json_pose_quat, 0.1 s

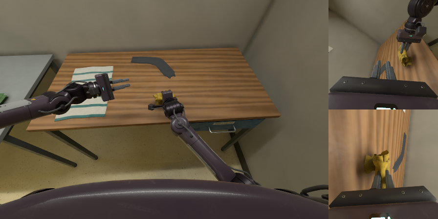R 602 0 889, 79 16 -59, 57 14 81, 11. L 575 176 1029, 49 -85 -19, -55 -13 -83, 14. Base. Head 0 56. Camera 127 3 1477, 56 0 -83, 0 -100 0
{"right": {"position": [0.602, 0.000, 0.889], "rotation": [0.291, 0.555, 0.696, 0.350], "gripper": 0.011}, "left": {"position": [0.575, 0.176, 1.029], "rotation": [0.016, 0.401, -0.660, 0.635], "gripper": 0.014}, "base": [0.000, 0.000, 0.000], "head": [0.002, 0.977]}

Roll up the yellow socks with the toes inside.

{"right": {"position": [0.612, 0.004, 0.864], "rotation": [0.290, 0.555, 0.697, 0.350], "gripper": 0.006}, "left": {"position": [0.574, 0.176, 1.029]}, "head": [0.004, 0.978]}
